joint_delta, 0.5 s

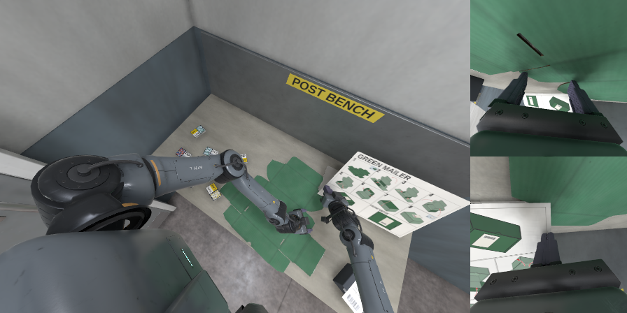R joints 46 30 -78 62 -12 -7 61, 665 -134 75, 63 45 -64, -58 81 0, 0. L joints 51 -4 -113 61 -2 -39 93, 487 -173 21, 59 -39 -71, 55 83 0, 80. Torso joints 558. Base. Camera 200 44 868, 27 30 -92, 76 -65 0

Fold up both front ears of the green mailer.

R568480506491436486536505 L486507497493485514503501 T499 B500500500
